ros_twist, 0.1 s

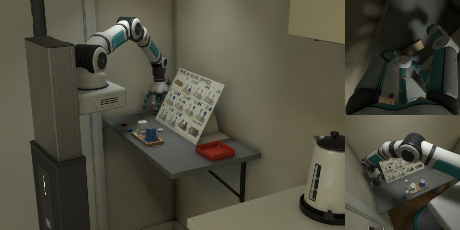R 632 389 40, 0 0 -100, -49 -87 0, 38, tips 0 -22 151, 82 -26 147, 17 24 149, -17 24 150, -82 -26 147. Base. Camera -678 -1673 792, 53 79 -31, 83 -56 -1

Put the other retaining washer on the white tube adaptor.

twist: {linear: {x: -0.183, y: 0.012, z: 0.069}, angular: {x: -0.01, y: -0.02, z: -0.09}}
gripper: {position: 0.023}
thumb: {thumb_x: 0.000, thumb_y: 0.000, thumb_z: 0.000}
index: {index_x: 0.000, index_y: 0.000, index_z: 0.000}
middle: {middle_x: 0.000, middle_y: 0.000, middle_z: 0.000}
ring: {ring_x: 0.000, ring_y: 0.000, ring_z: 0.000}
little: {little_x: 0.000, little_y: 0.000, little_z: 0.000}
cmd_vel: {linear: {x: 0.000, y: 0.000}, angular: {z: 0.00}}
